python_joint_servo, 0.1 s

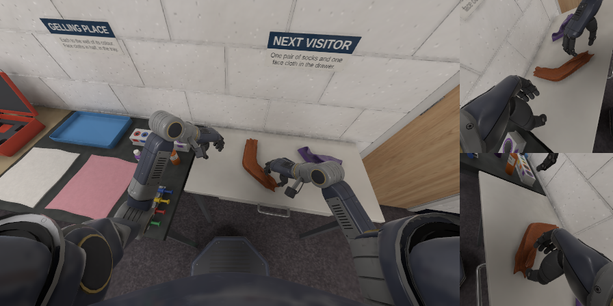R joints 98 34 -106 116 46 -66 -20, 391 -183 863, 2 2 -100, 78 62 3, 50, tips 15 14 124, 21 80 125, 4 79 125, -13 79 122, -28 82 109. L joints 25 32 -43 108 38 -94 -14, 455 66 962, -1 0 -100, -66 75 0, 45, tips 15 -17 124, 21 -77 125, 4 -77 125, -13 -77 122, -28 -80 109. Torso joints 609. Base. Head 0 55. Camera 105 0 1459, 57 0 -82, 0 -100 0
right.servo_j([1.709, 0.594, -1.855, 2.024, 0.808, -1.150, -0.348])
right.gripper.move(0.050)
right.move_thumb(0.015, 0.014, 0.124)
right.move_index(0.021, 0.080, 0.125)
right.move_middle(0.004, 0.079, 0.125)
right.move_ring(-0.013, 0.079, 0.122)
right.move_little(-0.028, 0.082, 0.109)
left.servo_j([0.442, 0.557, -0.748, 1.886, 0.669, -1.634, -0.237])
left.gripper.move(0.045)
left.move_thumb(0.015, -0.017, 0.124)
left.move_index(0.021, -0.077, 0.125)
left.move_middle(0.004, -0.077, 0.125)
left.move_ring(-0.013, -0.077, 0.122)
left.move_little(-0.028, -0.080, 0.109)
torso.move(0.609)
base.move(0.000, 0.000, 0.000)
head.move(0.001, 0.961)

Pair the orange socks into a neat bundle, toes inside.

right.servo_j([1.752, 0.633, -1.938, 2.022, 0.792, -1.079, -0.308])
right.move_middle(0.004, 0.080, 0.125)
right.move_ring(-0.013, 0.080, 0.122)
right.move_little(-0.027, 0.081, 0.109)
left.servo_j([0.441, 0.559, -0.747, 1.887, 0.670, -1.636, -0.234])
left.move_ring(-0.013, -0.078, 0.122)
torso.move(0.608)
